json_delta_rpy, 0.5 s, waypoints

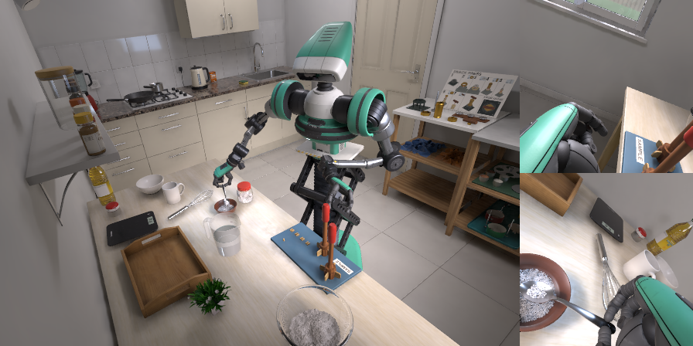R 404 -353 79, -1 -12 -99, 84 -54 6, 0, tips 18 34 106, 19 56 108, 7 43 69, -10 41 61, -21 40 55. L 296 240 141, 79 22 -57, 27 -96 -1, 38, tips 15 -10 124, 15 -83 125, 6 -43 74, -10 -40 66, -21 -39 60. Base. Camera 1156 683 855, -61 -62 -49, -67 73 -8

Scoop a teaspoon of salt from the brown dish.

{"right": {"position": {"x": -0.4, "y": 0.2, "z": -0.4}, "rotation": {"roll": -0.2, "pitch": 0.4, "yaw": 0.1}, "thumb": {"thumb_x": 0.7, "thumb_y": 4.4, "thumb_z": -2.3}, "index": {"index_x": 0.8, "index_y": -3.9, "index_z": -2.2}, "middle": {"middle_x": 0.0, "middle_y": 1.0, "middle_z": -1.0}, "ring": {"ring_x": 0.0, "ring_y": 0.0, "ring_z": -1.9}, "little": {"little_x": 0.4, "little_y": 0.0, "little_z": 0.1}}, "left": {"position": {"x": -0.1, "y": 0.0, "z": 0.0}, "rotation": {"roll": 0.0, "pitch": 0.7, "yaw": -0.5}, "grip": 0.39, "thumb": {"thumb_x": 0.0, "thumb_y": 0.1, "thumb_z": 0.0}, "index": {"index_x": -0.2, "index_y": 0.2, "index_z": 0.0}, "middle": {"middle_x": 0.0, "middle_y": 0.1, "middle_z": -0.1}, "ring": {"ring_x": 0.0, "ring_y": -0.1, "ring_z": -0.2}, "little": {"little_x": 0.3, "little_y": -0.1, "little_z": -0.5}}, "base": {"forward": 0.0, "left": 0.1, "turn_left": 0.0}}
